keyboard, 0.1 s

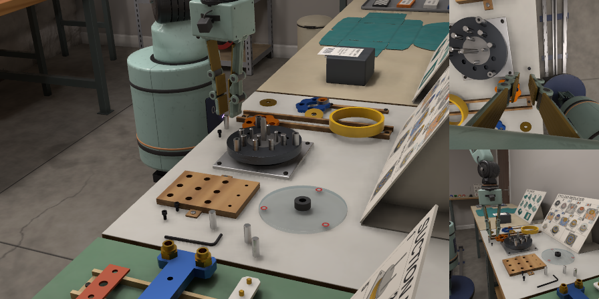R -24 516 1308, 0 100 -2, -79 2 62, 26. Base. Camera 1413, -3 43 90, 100 6 0

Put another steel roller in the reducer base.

> a2 f3 w11 q2
